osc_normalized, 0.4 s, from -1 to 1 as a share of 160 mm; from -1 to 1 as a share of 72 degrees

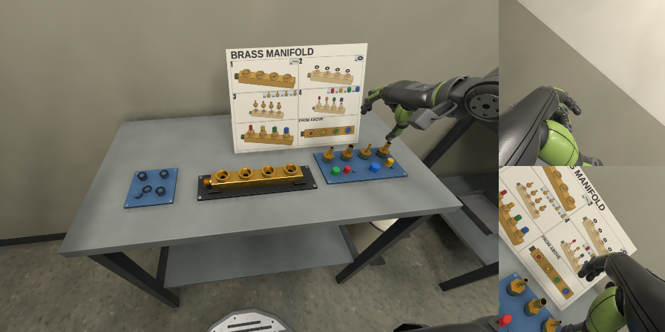R 478 -374 1051, 32 -11 -94, 92 28 28, 74, tips 15 2 125, 24 89 125, 6 93 125, -10 40 66, -21 39 60. L 418 301 1269, 74 -66 -8, -66 -72 -21, 48, tips 15 -2 125, 15 -86 121, 6 -43 74, -10 -40 66, -21 -39 60. Base. Head -7 47. Camera 100 -10 1347, 67 -8 -74, -12 -99 0

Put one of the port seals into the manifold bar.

[0.003, 0.005, -0.055, 0.000, 0.000, 0.000, -0.07, 0.000, 0.040, 0.000, -0.002, -0.046, 0.000, 0.000, -0.054, 0.000, 0.000, 0.000, 0.000, 0.000, 0.000, 0.000, 0.032, -0.098, -0.225, 0.205, -0.012, -0.113, 0.39, 0.002, -0.079, -0.103, 0.003, 0.051, -0.038, 0.000, 0.000, 0.000, 0.000, 0.000, 0.000, 0.000, 0.000, 0.000, 0.000, 0.000, 0.000, 0.000, 0.000]
